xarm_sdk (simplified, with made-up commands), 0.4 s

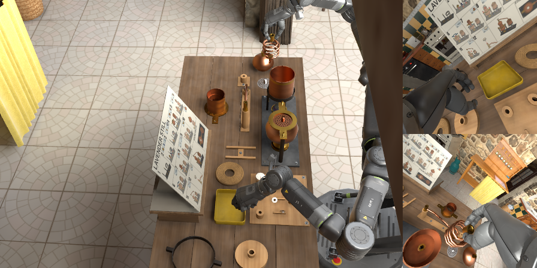R 519 -287 390, 4 0 -100, 98 17 4, 16, tips 15 29 124, 23 59 125, 6 61 125, -10 42 56, -22 42 51. L 483 397 151, 0 -1 -100, -98 -21 0, 24, tips 15 -27 125, 24 -67 125, 7 -66 125, -10 -40 66, -22 -39 59. Base. Camera 315 1339 1636, 21 -63 -75, -96 -26 -5
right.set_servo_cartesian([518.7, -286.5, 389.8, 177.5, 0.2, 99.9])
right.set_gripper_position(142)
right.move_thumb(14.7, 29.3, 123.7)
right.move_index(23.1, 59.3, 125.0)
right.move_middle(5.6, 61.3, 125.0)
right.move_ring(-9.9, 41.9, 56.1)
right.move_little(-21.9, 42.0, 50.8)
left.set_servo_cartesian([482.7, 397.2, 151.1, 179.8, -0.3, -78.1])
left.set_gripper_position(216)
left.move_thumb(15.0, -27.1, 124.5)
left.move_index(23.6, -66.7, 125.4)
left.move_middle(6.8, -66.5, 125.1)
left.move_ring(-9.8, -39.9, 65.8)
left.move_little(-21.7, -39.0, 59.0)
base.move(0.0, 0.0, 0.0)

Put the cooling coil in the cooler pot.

right.set_servo_cartesian([465.4, -240.8, 431.5, 177.8, 0.1, 100.0])
right.set_gripper_position(12)
right.move_thumb(18.1, 55.1, 113.6)
right.move_index(20.9, 45.8, 119.9)
right.move_middle(5.3, 47.6, 118.8)
right.move_ring(-10.4, 41.4, 56.8)
right.move_little(-21.4, 41.6, 51.0)
left.set_servo_cartesian([483.0, 397.4, 151.2, 179.8, -0.3, -78.1])
left.set_gripper_position(218)
left.move_thumb(15.4, -27.9, 123.7)
left.move_index(23.6, -66.6, 125.4)
left.move_middle(6.8, -66.4, 125.1)
left.move_ring(-9.8, -39.8, 65.8)
left.move_little(-21.5, -39.1, 59.1)
